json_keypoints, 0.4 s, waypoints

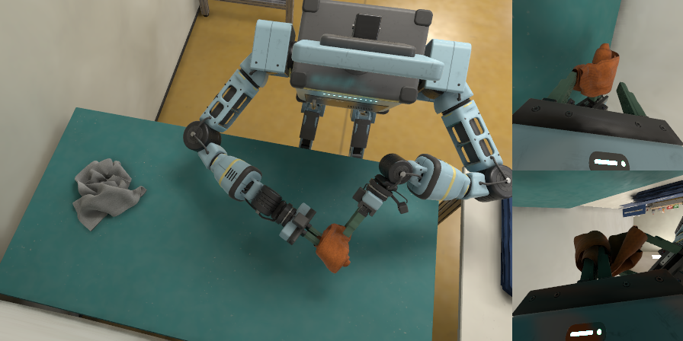R 581 3 961, 42 90 -14, -91 42 -6, 4. L 530 59 988, 74 -43 -51, 51 -13 85, 75. Base. Camera 901 -79 2106, -40 -12 -91, -21 98 -4
{"right": {"points": [529.6, -104.7, 977.9, 591.4, -2.3, 962.2, 569.7, 7.7, 960.7]}, "left": {"points": [440.8, 110.5, 1049.5, 554.2, 52.9, 1027.9, 505.4, 64.9, 947.6]}, "base": [0.0, 0.0, 0.000]}

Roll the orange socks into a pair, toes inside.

{"right": {"points": [529.6, -104.6, 978.0, 590.6, -1.9, 962.2, 570.4, 7.5, 960.9]}, "left": {"points": [485.9, 90.1, 1029.5, 606.5, 30.7, 1019.9, 543.2, 46.1, 915.8]}, "base": [0.2, 0.0, 0.000]}
